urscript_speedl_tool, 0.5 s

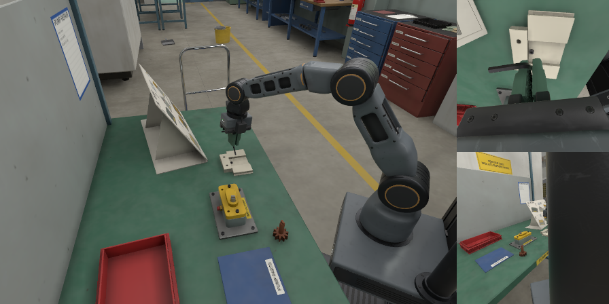R 16 541 815, -10 99 -2, 90 10 42, 5. Base. Camera 633, 0 59 81, 100 1 0

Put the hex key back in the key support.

speedl(in_tool([-0.026, 0.059, 0.066, -0.01, -1.23, 0.40]), a=5)
rq_move(254)
set_base([0.000, 0.000, 0.000])
